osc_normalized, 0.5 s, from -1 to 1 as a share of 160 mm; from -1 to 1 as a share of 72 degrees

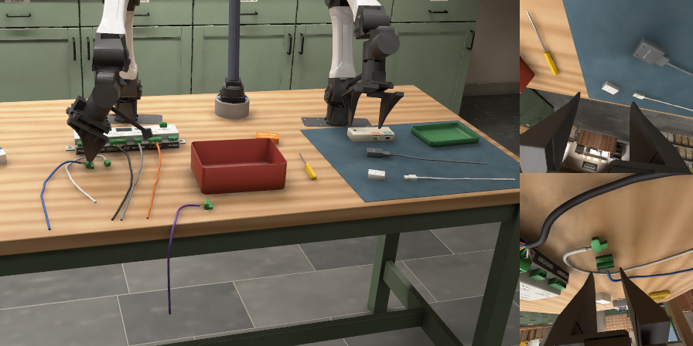R 375 -367 35, 7 -51 -86, 99 15 -1, 39. L 327 304 107, 51 -6 -86, -3 100 -9, 75. Camera 1971 -198 762, -89 13 -43, 12 99 6

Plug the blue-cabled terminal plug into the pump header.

[0.007, -0.030, -0.100, -0.026, -0.006, 0.004, 0.04, 0.000, 0.000, 0.000, 0.000, 0.000, 0.000, -1.00]
